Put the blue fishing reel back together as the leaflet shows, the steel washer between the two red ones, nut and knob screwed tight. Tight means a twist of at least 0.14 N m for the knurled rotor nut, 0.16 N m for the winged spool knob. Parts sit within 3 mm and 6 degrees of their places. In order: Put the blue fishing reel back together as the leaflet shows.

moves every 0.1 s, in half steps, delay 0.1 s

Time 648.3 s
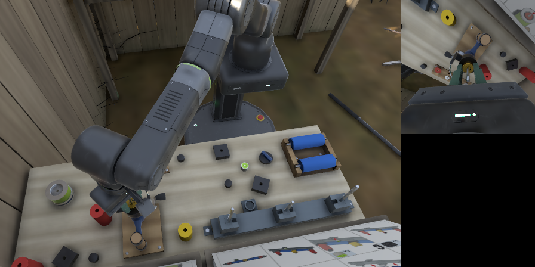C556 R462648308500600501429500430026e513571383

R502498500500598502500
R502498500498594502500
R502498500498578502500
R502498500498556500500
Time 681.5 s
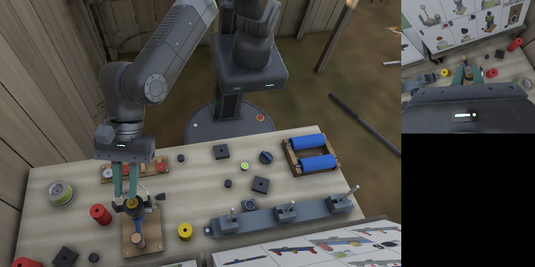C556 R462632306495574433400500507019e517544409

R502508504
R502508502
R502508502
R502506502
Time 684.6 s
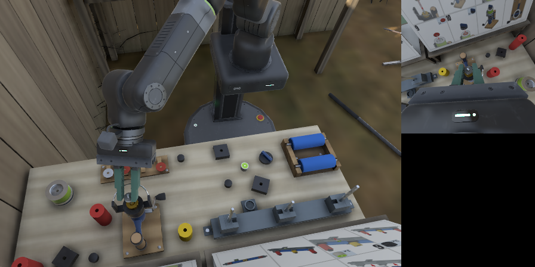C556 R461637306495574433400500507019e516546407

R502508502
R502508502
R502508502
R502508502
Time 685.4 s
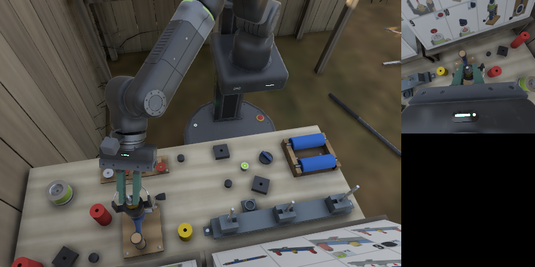C556 R461642306495574433400500507019e515547406

R502508502
R502508502
R502508502
R502506502
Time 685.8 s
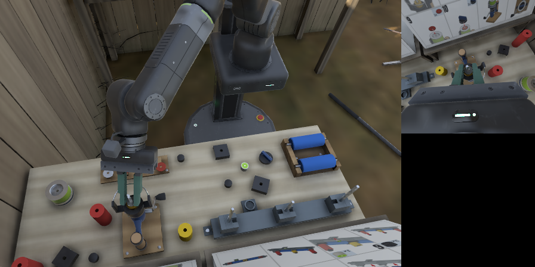C556 R461644306495574433400500507019e515548405

hold
hold
R502500504500500500514
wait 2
R502500502
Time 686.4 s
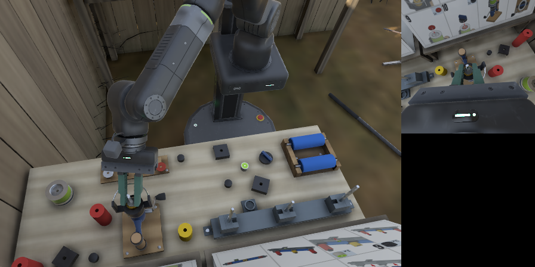C556 R462645306495574433400500507019e515548405

hold
hold
R502486502
R502470502
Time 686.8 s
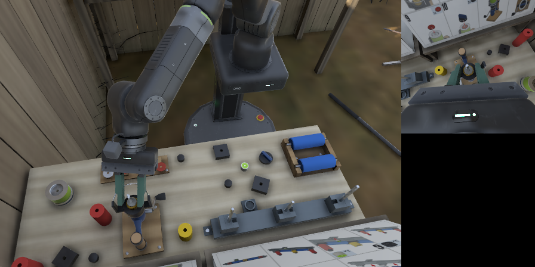C556 R462645306495574433400500507033e514548405

R498448504500502500500
R492426506500504500500
R478418508500506500500
R460430514500506500500
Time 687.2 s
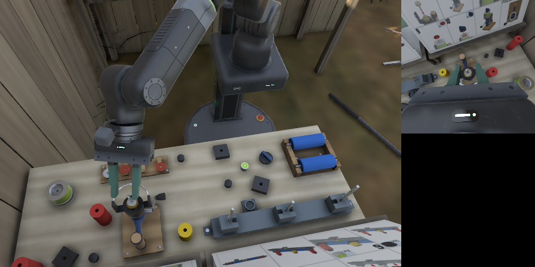C556 R460632307494574433400500509033e517545408

R440454518498508500504
R424484524498508500500
R416512526498510500519
R414532528498512502500
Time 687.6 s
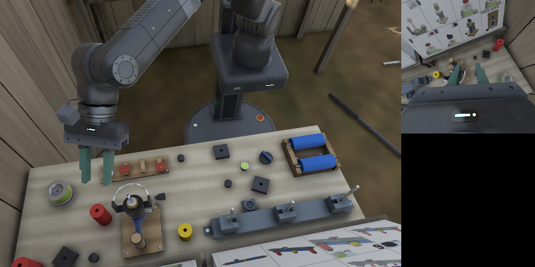C556 R445625311490574433401501515033e513544411

R416548528498512502535
R420556526498510502500
R424562524498510500507
R426564524498512500500
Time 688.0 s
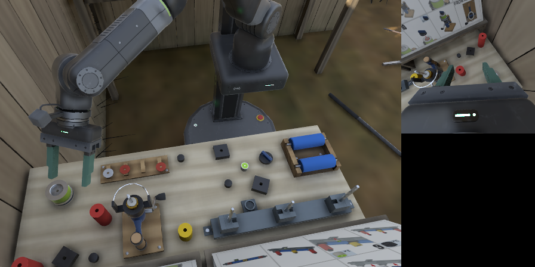C556 R426637316484573434403500523076e502551409

R430568524498512502500
R434572522498510502500
R442568520
R454558516500504500500
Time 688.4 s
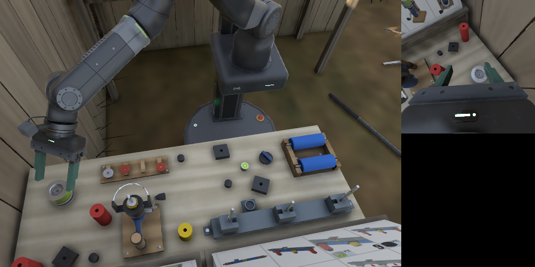C556 R411653320479572434405500531076e491561406

R468544512500504500500
R482530508
R490518506500502502500
R496512504
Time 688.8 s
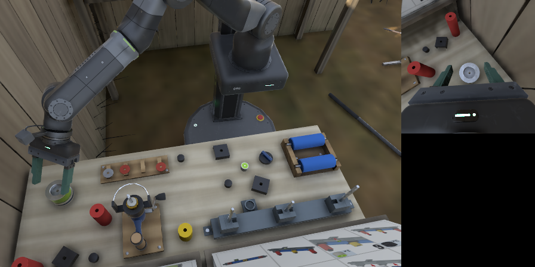C556 R404662322478572435405500533076e484569404

R500508502
R500502502
hold
hold
hold
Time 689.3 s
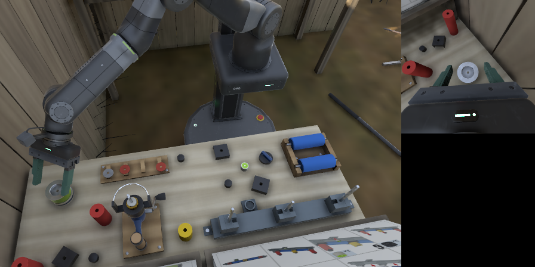C556 R403664322477572435406500533076e483570404

hold
R504508502
R506518504
R506520504
R502518502
R502514502
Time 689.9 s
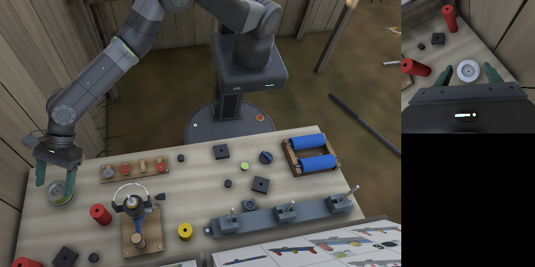C556 R404667323477572435406500533076e483572403

R502508502
hold
hold
R502498502498500500473
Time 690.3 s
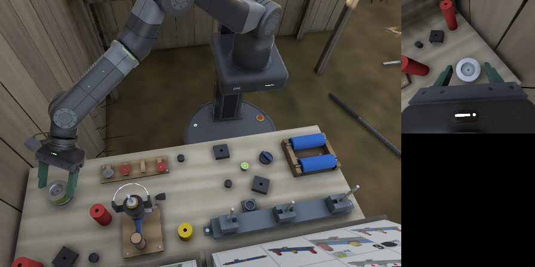C556 R404670323477572435406500533076e482573403

hold
hold
hold
hold
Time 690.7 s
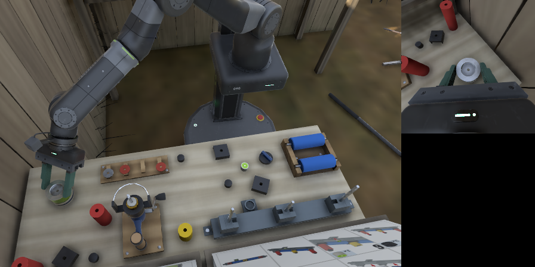C556 R404670323477572434406500533056e482573403

hold
hold
R500496502500500500490
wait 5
R504480502
R508460500
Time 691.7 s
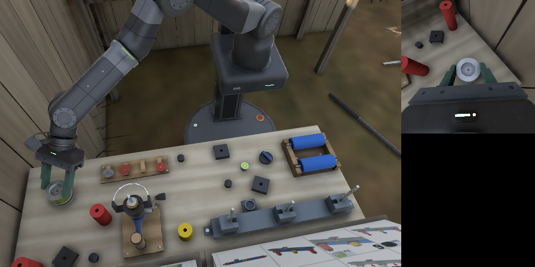C556 R404670323477572434406500533056e482573403

R520436496500496500500
R534422492500494500500
R550416490500492500500
R564418486500490500500
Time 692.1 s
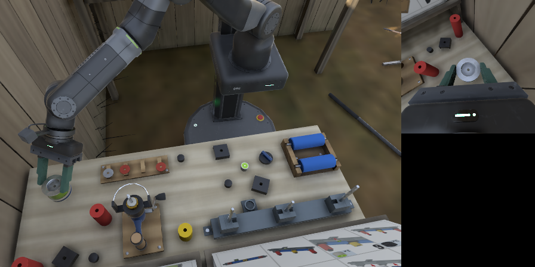C556 R408657321478572434405500531056e487565405

R570422482500490500500
R574426480500488500500
R578430480500486500500
R580432480500486500500
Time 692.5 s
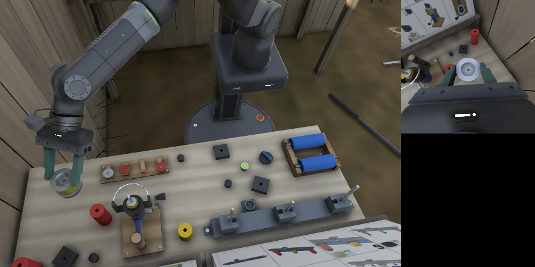C556 R421642318483572433403500525056e498554408

R582436478500488500500
R586440478500488500500
R588446478500490500500
R586452478500490500500
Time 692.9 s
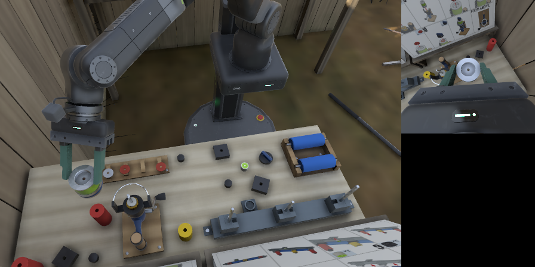C556 R441627312490572431401500514056e509546412

R578468480500492498500
R566484484
R546498490498498500500
R526508496
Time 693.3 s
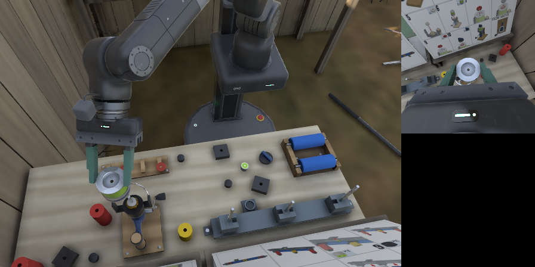C556 R456620308494572431400500509056e518541413

R512512500500498500500
R506510500
hold
hold
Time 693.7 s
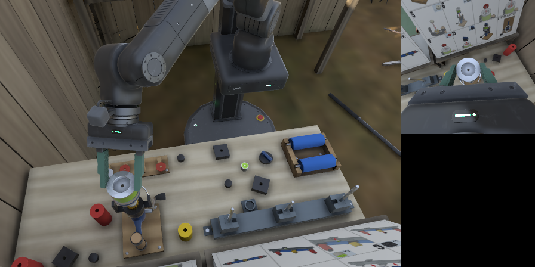C556 R461622306495572431400500507056e519541413

R502498504
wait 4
R502498502
R502500502
R502504502
R502506502
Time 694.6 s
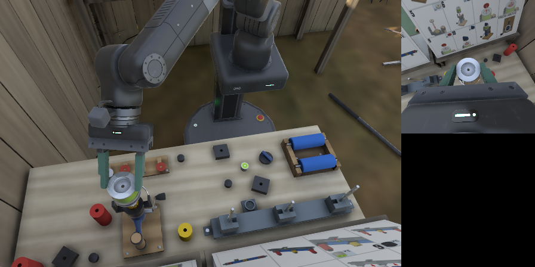C556 R461623306495572431400500507056e519541413

R502506502
R502506502
R502508502
R502508502
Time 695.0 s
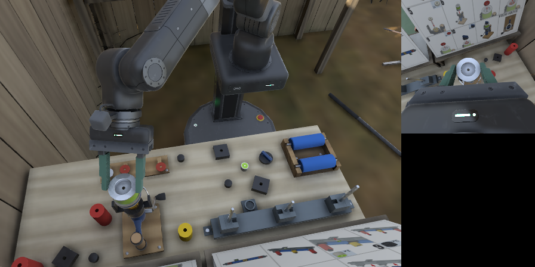C556 R461625306495572431400500507056e519542412

R502506504
R502506504
R502506502
R502508502
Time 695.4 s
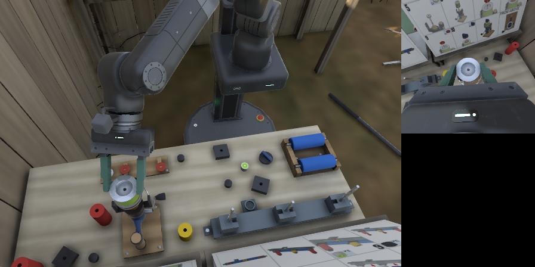C556 R462627306495572431400500507056e518542411

R502508502
R502508502
R502508504
R502508504
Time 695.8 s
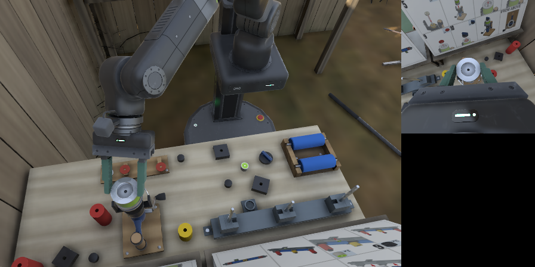C556 R462629306495572431400500507056e518543411

R500506502
R500502502
R502500502
R502500502
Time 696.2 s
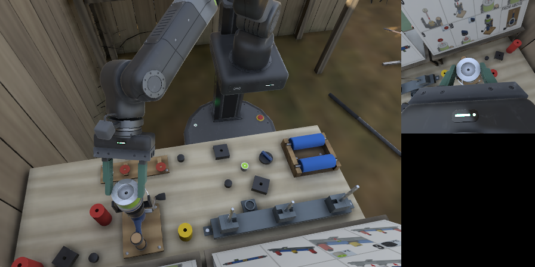C556 R461631306495572431400500507056e517543410

R502504502
R502508502
R502512502
R502498502
hold
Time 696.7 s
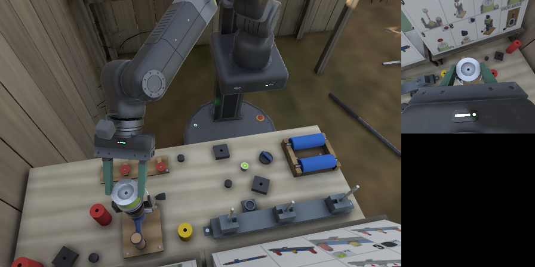C556 R461631306495571430400500507056e517543410

hold
hold
hold
hold
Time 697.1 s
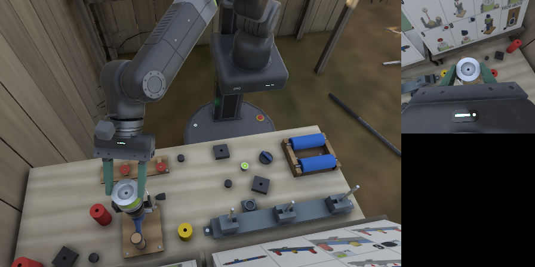C556 R461631306495572431400500507055e517543410

hold
R502498504
hold
R504498504
hold
hold
hold
R504500504
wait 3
R502502504
hold
R502506502
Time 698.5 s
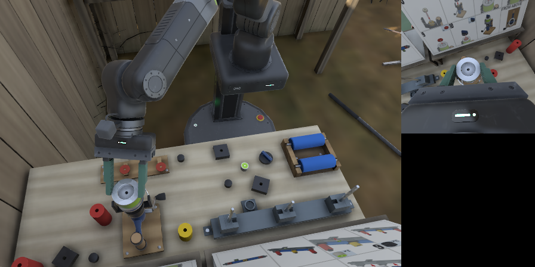C556 R462631306494572430400500508055e517543410

R502510502
R502514502
R502518502
R502498502502500500500
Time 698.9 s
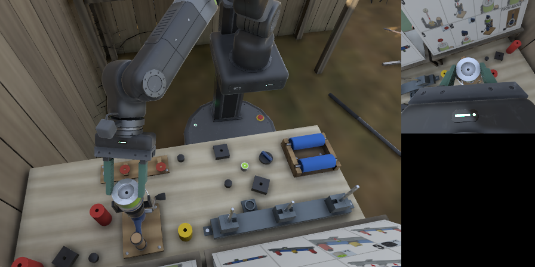C556 R462631306494571430400500507055e517543410

hold
hold
hold
hold
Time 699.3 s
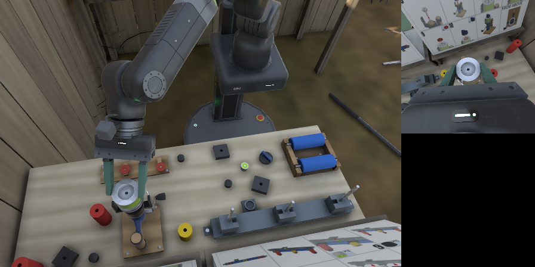C556 R461632306494572431400500507055e517543410

hold
R502498504
hold
R502500504
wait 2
R504498504
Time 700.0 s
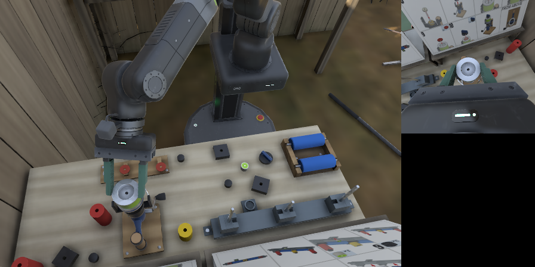C556 R461632306494571430400499507055e517543410

hold
R504498504502500498500
hold
R504500504
hold
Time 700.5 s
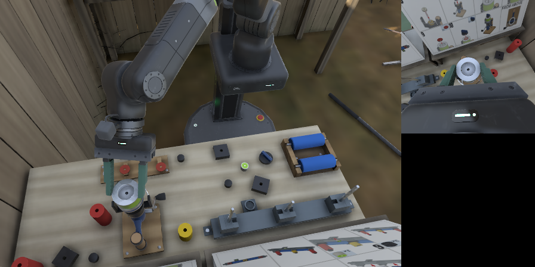C556 R461632306495572431400500508055e517543410

hold
R502500504
R502504504
R502506504
R504506504
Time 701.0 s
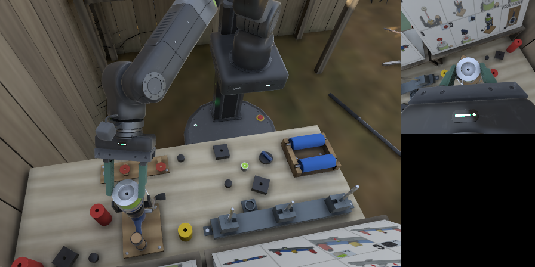C556 R461633306495572431400500508055e517544410

R504506504
R502508504
R502508504
R502506504
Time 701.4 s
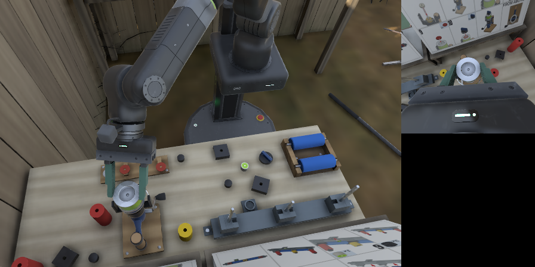C556 R461635306495572431400500508055e517544409

R504506504
R504508504
R502508504
R502508504
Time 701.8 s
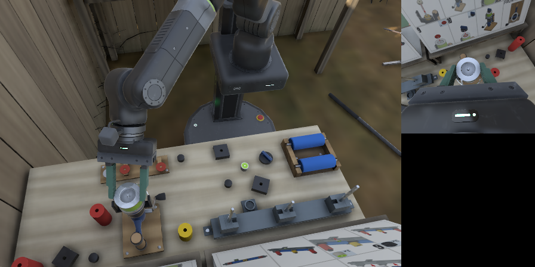C556 R461637306495572431400500508055e516545408

R504508504
hold
hold
hold
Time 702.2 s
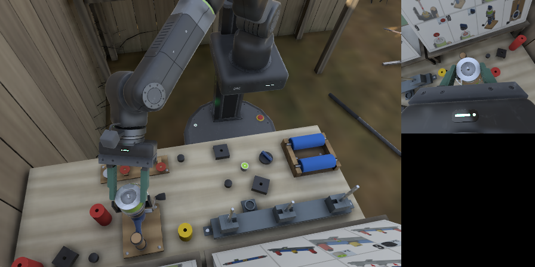C556 R461638306494572430400500508055e516545408

R502498504500500500515
hold
hold
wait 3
R502492502
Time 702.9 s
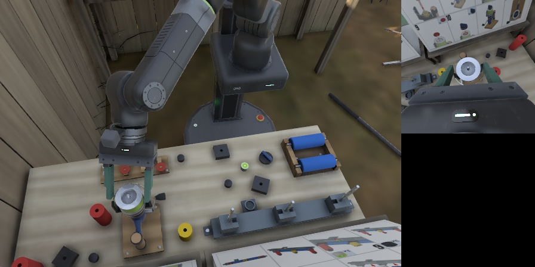C556 R462638307495572431400500508070e516545408

R502478502
R504470510
R508474526500498500500
R512488546502498500500
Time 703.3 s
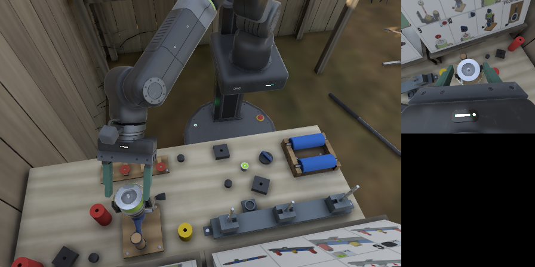C556 R462635307495572431400500508070e517544409

R518512566502496500500
R522532578502494500490
R522548582504494500500
R522558580506492500475
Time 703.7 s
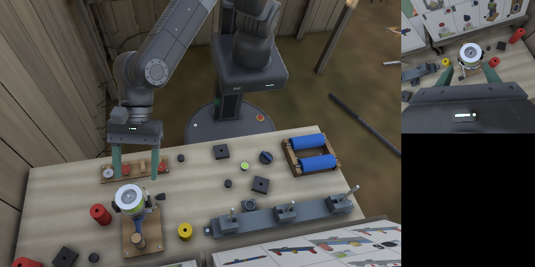C556 R465637320497573431400500505070e518539417

R522566574504492500500
R518572568504492500500
R516578558504492500500
R514578546504492500500
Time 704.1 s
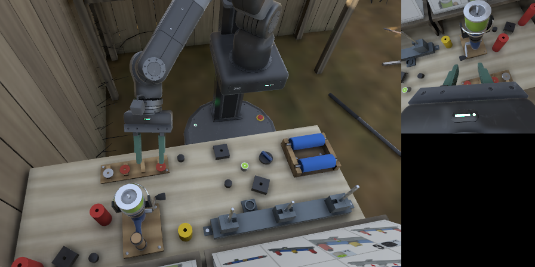C556 R469652337500575434400499499045e515539420

R510570532
R506554520502498498497
R504536510502498500500
R504524506
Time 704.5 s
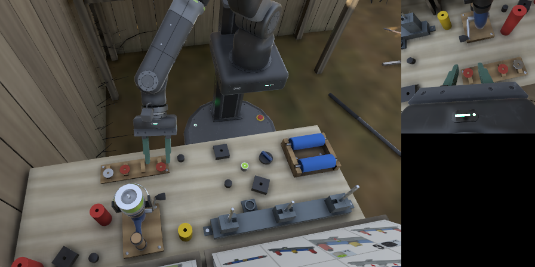C556 R471667344503576435400500495045e508544416

R502514504
R500508502
hold
hold
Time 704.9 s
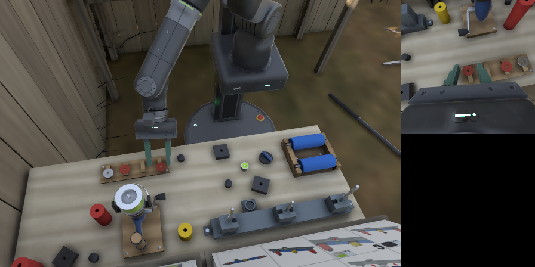C556 R471672345503577436400500495042e506546414

R502498502
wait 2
R504510500
R506522500
R504520500
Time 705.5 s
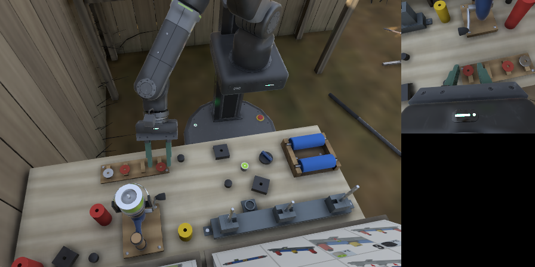C556 R472674344503577436400500495042e506546413

R502512500
R502506502
hold
hold
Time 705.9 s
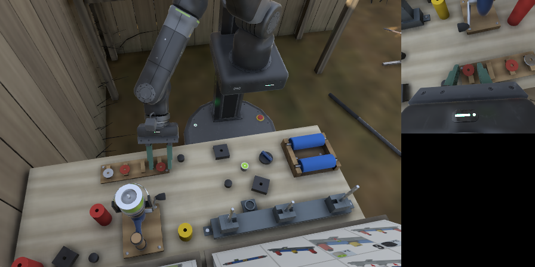C556 R472676344503577436400500495042e504548412

R502498502500500500478
hold
hold
hold
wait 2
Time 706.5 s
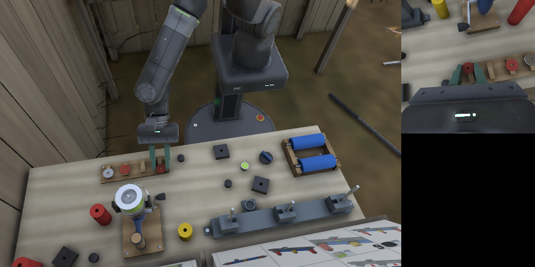C556 R472676344503577436400500495028e504548412

hold
R502498500500500500490
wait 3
R500498502500500500510
R500498502500500500508
hold
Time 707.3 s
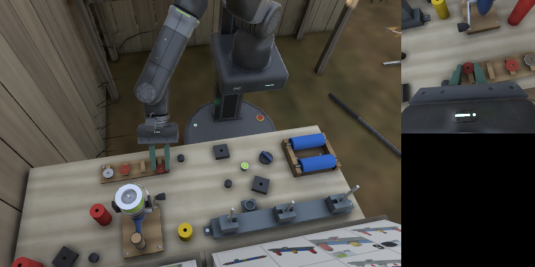C556 R472676344503577436400500495028e504548412

hold
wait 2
R502498500
R502498494
R502498492
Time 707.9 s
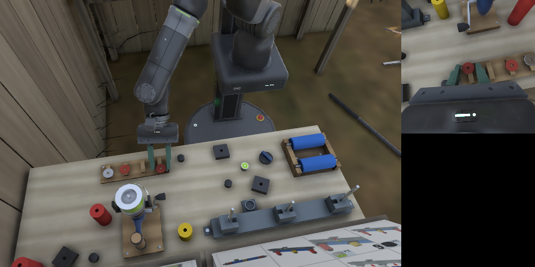C556 R472676344503577436400500495036e504548412

hold
hold
R502498502500500500485
hold
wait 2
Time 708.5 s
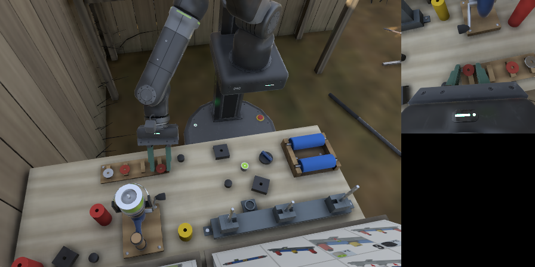C556 R472676343503577436400500494036e505548411

hold
hold
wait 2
R500482502498500500490
R500462500
